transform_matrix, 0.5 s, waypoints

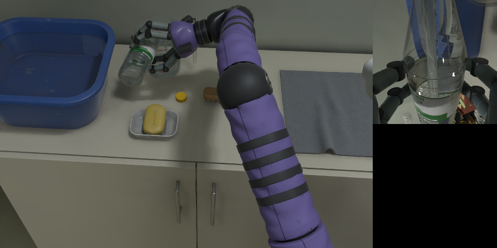R 452 -556 182, 94 10 -33, -34 6 -94, 47, tips 18 -31 146, 18 32 146, -18 35 146, -18 -33 146. Camera 244 333 977, 7 -64 -77, -100 -8 -2
matrix: 0.074 -0.336 0.939 0.452 -0.993 0.064 0.102 -0.556 -0.094 -0.940 -0.329 0.182; gripper: 0.047; thumb: 0.018 -0.031 0.146; index: 0.018 0.032 0.146; middle: -0.018 0.035 0.146; ring: -0.018 -0.033 0.146

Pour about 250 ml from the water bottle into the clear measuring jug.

matrix: 0.074 -0.334 0.940 0.452 -0.990 0.088 0.109 -0.556 -0.119 -0.939 -0.324 0.185; gripper: 0.032; thumb: 0.018 -0.006 0.138; index: 0.018 -0.003 0.134; middle: -0.018 0.001 0.135; ring: -0.018 -0.002 0.136
